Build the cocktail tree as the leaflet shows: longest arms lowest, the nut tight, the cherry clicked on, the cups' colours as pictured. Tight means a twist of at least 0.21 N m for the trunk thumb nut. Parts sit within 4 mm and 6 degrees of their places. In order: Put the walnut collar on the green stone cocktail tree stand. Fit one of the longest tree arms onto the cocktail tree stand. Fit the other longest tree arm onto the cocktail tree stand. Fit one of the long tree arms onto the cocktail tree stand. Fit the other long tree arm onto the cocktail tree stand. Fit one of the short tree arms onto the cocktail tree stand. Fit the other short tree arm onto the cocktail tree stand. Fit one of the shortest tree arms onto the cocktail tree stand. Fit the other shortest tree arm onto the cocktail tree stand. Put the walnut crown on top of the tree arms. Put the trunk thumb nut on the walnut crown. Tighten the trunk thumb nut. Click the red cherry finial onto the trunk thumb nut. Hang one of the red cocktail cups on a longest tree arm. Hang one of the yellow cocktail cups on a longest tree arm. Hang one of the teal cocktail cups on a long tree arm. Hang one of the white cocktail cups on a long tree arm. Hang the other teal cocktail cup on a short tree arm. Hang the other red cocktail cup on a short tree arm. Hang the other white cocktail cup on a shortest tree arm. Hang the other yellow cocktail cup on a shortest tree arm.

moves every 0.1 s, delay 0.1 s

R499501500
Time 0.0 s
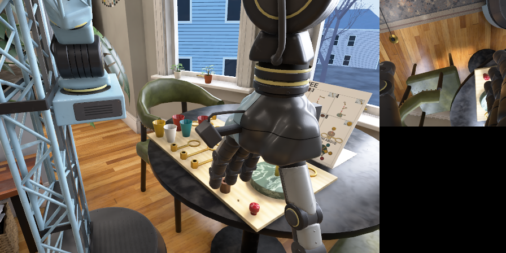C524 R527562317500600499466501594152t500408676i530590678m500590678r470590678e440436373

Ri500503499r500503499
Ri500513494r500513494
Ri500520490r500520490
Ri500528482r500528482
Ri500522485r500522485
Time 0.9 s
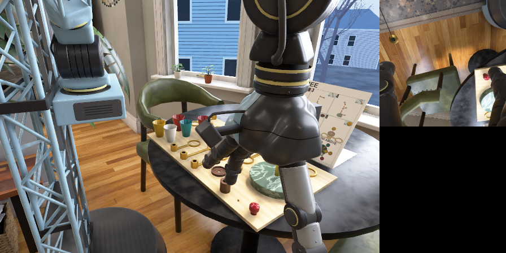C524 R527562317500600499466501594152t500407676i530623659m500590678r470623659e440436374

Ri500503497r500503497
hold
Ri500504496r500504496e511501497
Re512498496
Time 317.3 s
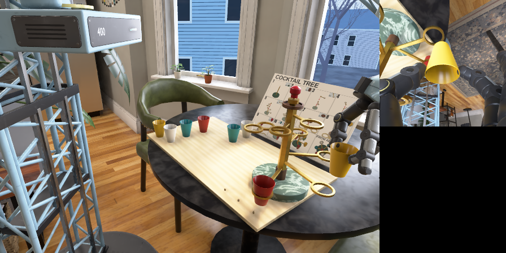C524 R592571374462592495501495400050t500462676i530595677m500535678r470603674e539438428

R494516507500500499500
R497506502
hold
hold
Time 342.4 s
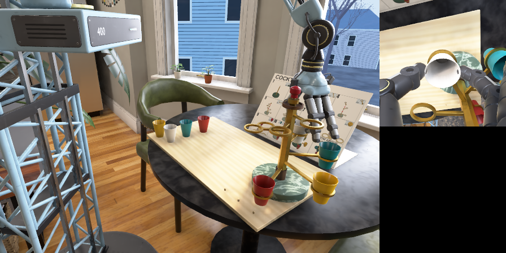C524 R594580437500600500534500406050t500462675i530608671m500535678r470597676e521419457

Rt500507499m500489498
Rt500502500i500501500m500496500
Rt500499500m500501500
hold
Rt500499500i500500501m500501500
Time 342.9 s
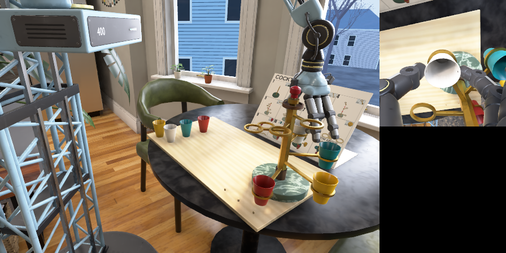C524 R594580437500600500534500406053t500461676i530607670m500536678r470597676e521419457

Rt500499500i500498502m500501500
Rt500497500i500499501m500503500
Rt500492500i500505496m500507500r500509495
Rt500493500i500509494r500516491
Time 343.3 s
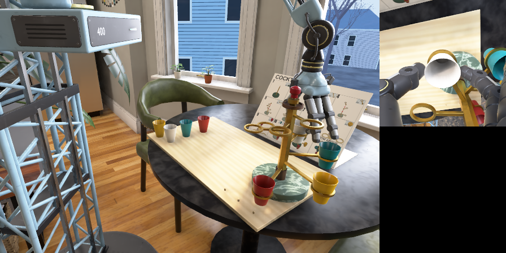C524 R594580437500600500534500406058t500458676i530608670m500539678r470598675e521419457

Rt500496500i500507495r500516490
Ri500514489r500514491
Ri500510492
Ri500509493r500507494
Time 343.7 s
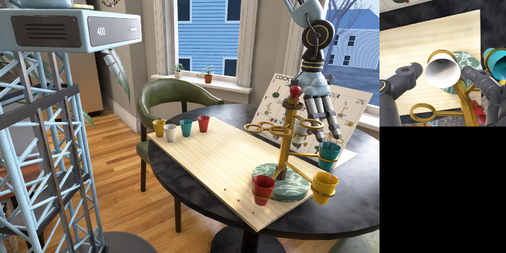C524 R594580437500600500534500406066t500454676i530616664m500543678r470613667e521419457

hold
Ri500505496r500505496
Ri500503497
Ri500502498
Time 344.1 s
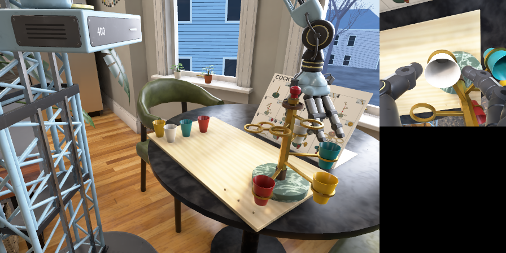C524 R594580437500600500534500406066t500454676i530623658m500543678r470616664e521419457

Ri500502498r500505496
R499496498i500504496r500505495
R498489499
R494480502500498500500r500504496
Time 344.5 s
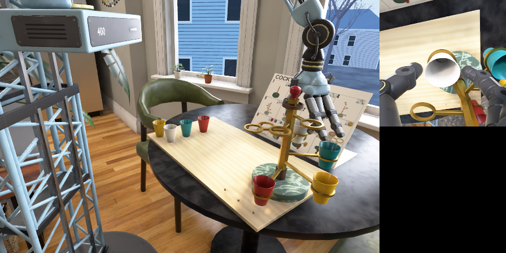C524 R594579437500600500534500406066t500454676i530622659m500543678r470621660e521419457

R488475506500495500500
R476480515500489500500i500504496
R465489523500484500500e481496528
R457498529500482500500e481499531
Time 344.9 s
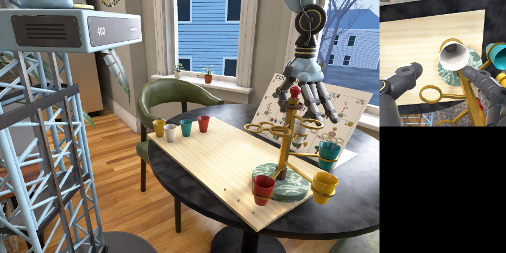C524 R587570442500600500545500411066t500454676i530622659m500543678r470621660e515410458

R453503533501483500500r500505496e482502531
R452507535501484500500e483506532
R452510534500485501500e484509533
R452511535500487501500r500501499e485512535
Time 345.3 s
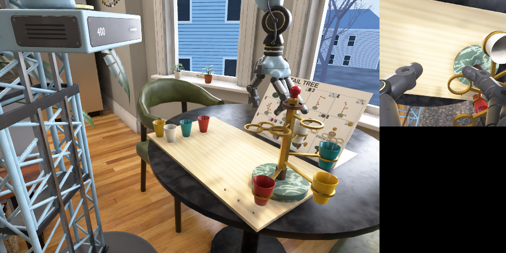C524 R567572456501600500566499425066t500454676i530622659m500543678r470624657e506401462

R452513535501489501500e485514537
R452514534501491500500
R452516533501493500500
R452517533501496501500
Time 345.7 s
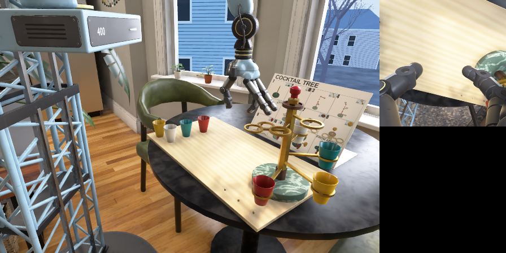C524 R546577470501600499577499436066t500454676i530622659m500543678r470625657e499398467

R452519532501497501500
R452519532
R451520531
R451520532
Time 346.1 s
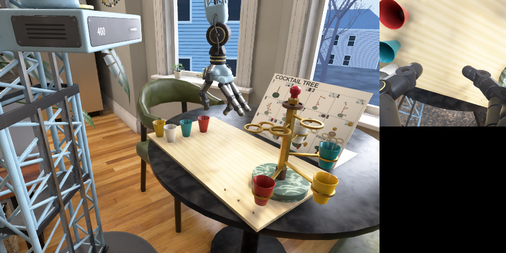C524 R526584484500600499580499440066t500454676i530622659m500543678r470625657e495399473

R451520531501500501500
R453520529500500501500
R456518527
R466514520
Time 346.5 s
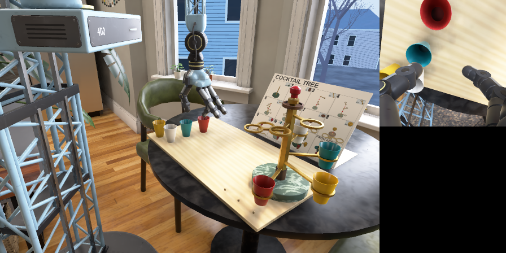C524 R505591498500600499580499440066t500454676i530622659m500543678r470625657e490404482

R478511511
R488507503
hold
hold
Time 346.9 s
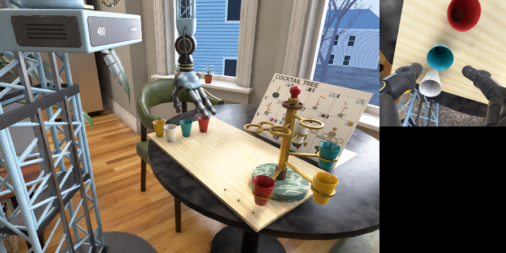C524 R498593503500600499580499440066t500454676i530622659m500543678r470625657e486407488

hold
hold
hold
R497504497
hold
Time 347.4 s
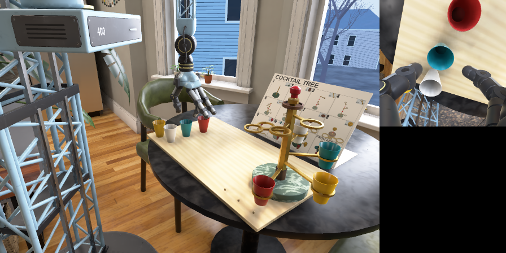C524 R498593503500600499580500440066t500454676i530622659m500543678r470625657e486407488

hold
hold
R496509496
R496515497
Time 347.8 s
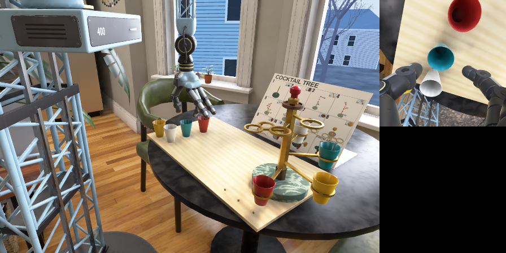C524 R498593503500600499580500440066t500454676i530622659m500543678r470625657e485407488

R496523497
R495528496
R495527496
R496524495
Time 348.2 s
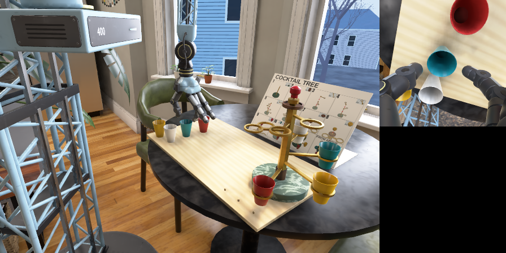C524 R497600504499600499580500440066t500454676i530622659m500543678r470625657e491414488

R495518495
R496513494
hold
R497505494500500500500
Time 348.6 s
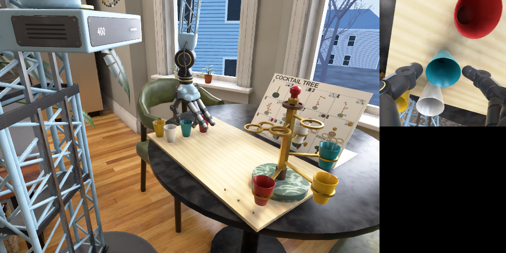C524 R497607504500600499580500440066t500454676i530622659m500543678r470625657e497421488

hold
R496504495
Rt500502500i500503497m500498500
Rt500505500m500495500
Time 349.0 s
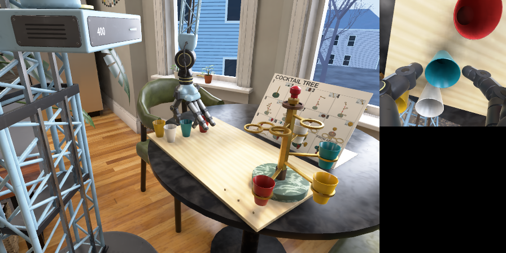C524 R497607504500600499580500440066t500454676i530622659m500543678r470625657e497421488

Rt500508500m500491500
Rt500502500i500503497m500499500
Rt500504500i500502498m500495499r500498502
Rt500501500i500504497m500499500r500499500
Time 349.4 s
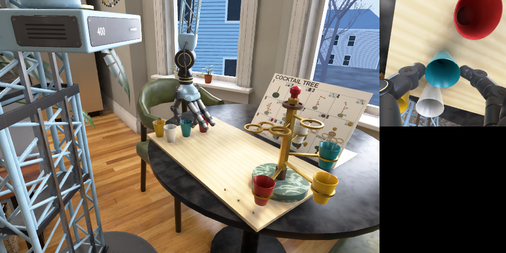C524 R497607504500600499580500440056t500459676i530621660m500538678r470625657e497421488

Rt500505500m500495500
Rm500500501
Rt500500501r500503497
Rt500502499i500499501m500493498r500504497
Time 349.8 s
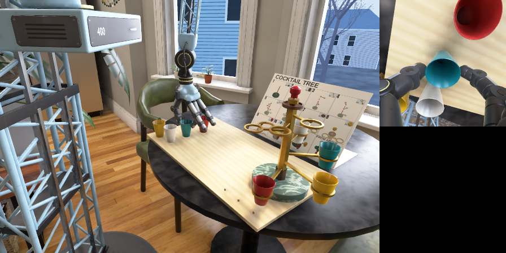C524 R497607504500600499580500440052t500462676i530624657m500537679r470619662e497421488

Rt500506499i500494505m500486497r500501500
Rt500509498i500493506m500483496r500495504
Ri500492506m500486497r500491507
Rt500511498i500492506m500485497r500491507
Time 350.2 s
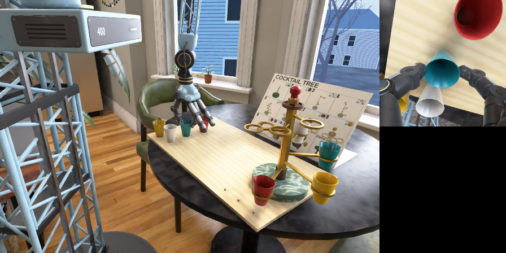C524 R497607504500600499580500440050t500461676i530618663m500534678r470615665e497421488

Ri500492506r500494504
Ri500492505
R496504494i500492505r500498501
R496501494i500492505m500485496r500496502
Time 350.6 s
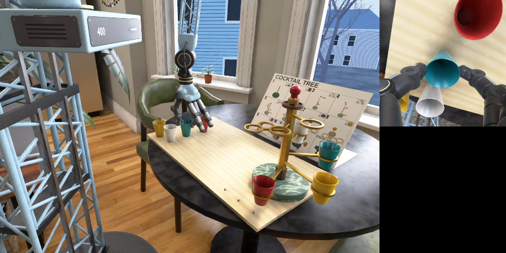C524 R497607504500600499580500440049t500462676i530609669m500535678r470609670e497421488

R496496493i500492505r500495503
R499486491500500500500i500492505r500494503
R504477487500499500500i500494503r500495503
R513473478501497501500
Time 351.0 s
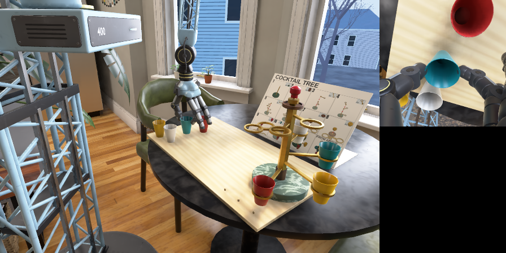C524 R498601504500600499581499441049t500462676i530600674m500535678r470603673e495417487

R522473469501495501500r500496502
R530475461500494501500i500498501
R532475460500493500500
R533476459500493500500i500498501r500498501
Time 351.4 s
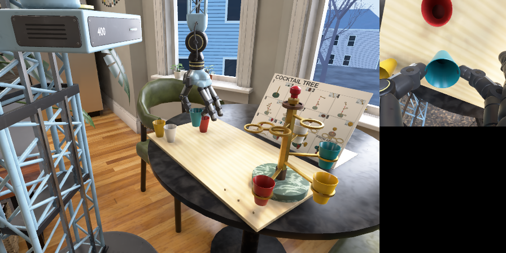C524 R510588492500600500585500448049t500462676i530597676m500535678r470598675e494404478

R535476458500493500500e490495505
R535476458500493500500e491497506
R534476459500493500500e493498506
R533477459500493501500e496501506
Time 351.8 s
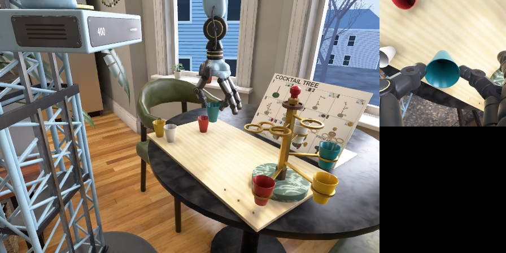C524 R529575474501600500591499459049t500462676i530596676m500535678r470597676e497391462

R534477458500493501500e499502505
R535477458500492500500e501504504
R535478458501492499500e504506503
R535480457501493500500e508509501
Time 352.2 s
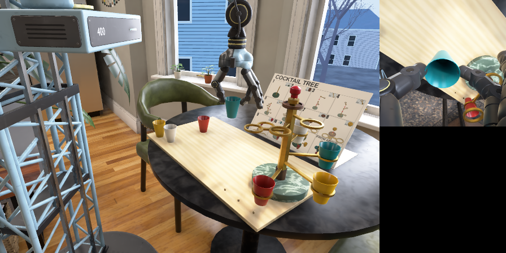C524 R545564458500600501595500470049t500462676i530596676m500535678r470597676e498385451

R535484456500493500500e512512500
R534491457500492500500e518517501
R531498461500492500500e522522502
R524503470500494500500
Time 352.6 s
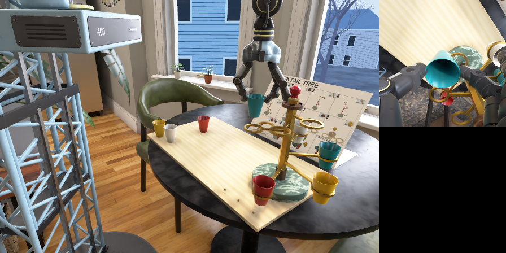C524 R559559443500600501598500480049t500462676i530596676m500535678r470597676e501384442

R516504480500496499500
R507503490
hold
hold
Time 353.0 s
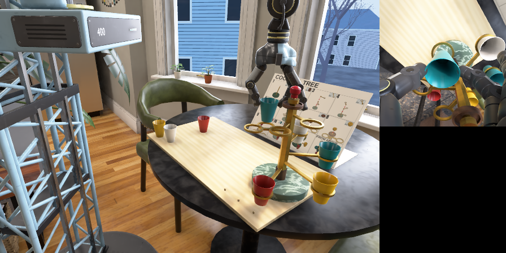C524 R565560436500600500599500486049t500462676i530596676m500535678r470597676e507387437

R498501498
R498501498500500500500
hold
R499502499
R499505499500500500500
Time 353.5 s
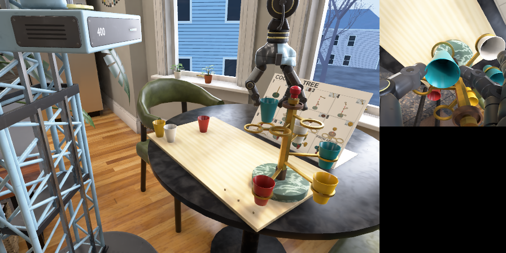C524 R565560436500600500599500485049t500462676i530596676m500535678r470597676e507387437

R499509500499500500500
R499515501498500500500
R499519501
R499522499499500500500
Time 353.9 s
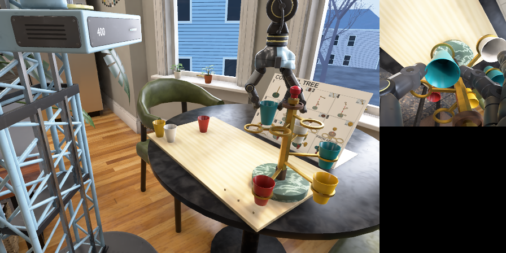C524 R565563437500600498599499486049t500462676i530596676m500535678r470597676e508390440

R499521497
R498518498
R498513499
R498509498
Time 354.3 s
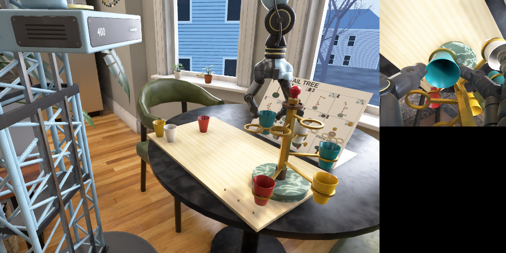C524 R565572437500600497599500486049t500462676i530596676m500535678r470597676e513396441

hold
R499502498
hold
hold
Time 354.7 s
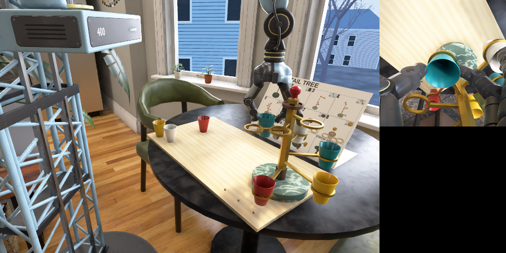C524 R565574437500600497599499486049t500462676i530596676m500534678r470597676e514397440

hold
Rt500505499m500492499
Rt500499500m500499500
Rm500501500
Rt500499500
Rm500501500
Rt500499500m500501500
Rt500495500i500502499m500505500r500502499
Rt500491500i500515492m500508500r500514492
Rt500493500i500517490m500507500r500520487
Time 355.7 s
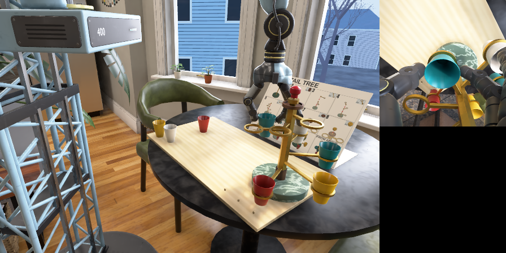C524 R566574437500600497599499486057t500458676i530597676m500539678r470598675e514397440

Rt500497500i500516490m500504500r500520487
Ri500513490r500514489
Ri500513490r500509493
Rr500504496
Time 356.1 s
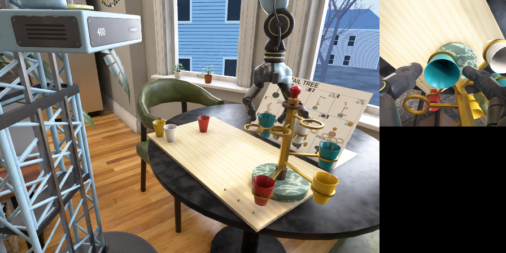C524 R566574437500600497599499486067t500454676i530619662m500544678r470620661e515397440

Ri500506495r500505496
Rr500504496
Rr500504496
Rr500502498
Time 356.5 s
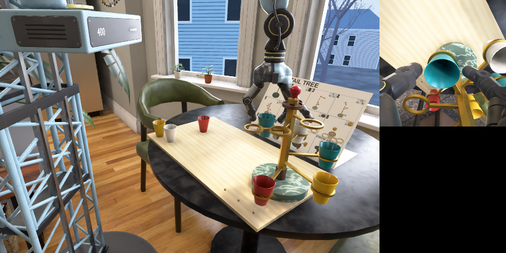C524 R566574437500600497599499486067t500454676i530624657m500544678r470623658e515397440

hold
hold
R498502497
hold
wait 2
